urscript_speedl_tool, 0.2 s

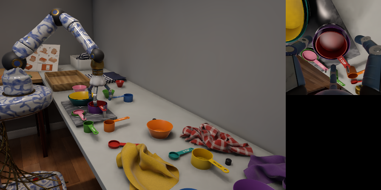R -236 417 1096, 0 100 0, 84 0 -54, 113, tips 0 -65 147, 57 33 146, -56 32 147. Base. Camera 503, 1 33 95, 100 -4 0

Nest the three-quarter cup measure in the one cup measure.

speedl(in_tool([0.117, 0.095, -0.044, 0.00, 0.00, -1.00]), a=5)
rq_move(51)
set_thumb([0.000, 0.000, 0.000])
set_index([0.000, 0.000, 0.000])
set_middle([0.000, 0.000, 0.000])
set_base([0.000, 0.000, 0.00])
